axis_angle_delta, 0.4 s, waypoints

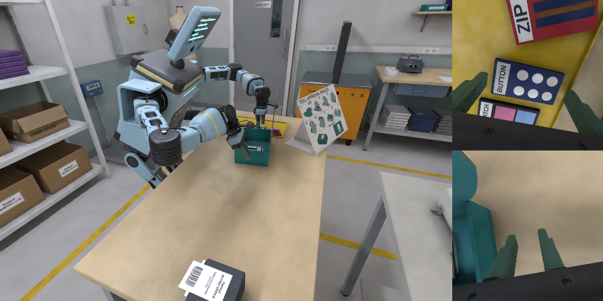R 498 -224 113, 47 1 -89, 1 -100 -1, 30. L 512 270 32, 0 -2 -100, -16 -99 2, 110. Base. Camera 609 -1078 650, -20 84 -51, 97 22 -2

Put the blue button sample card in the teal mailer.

right position: 0.0 0.0 0.0
left position: 0.0 0.0 -1.5
base: 0.0 0.0 0.0
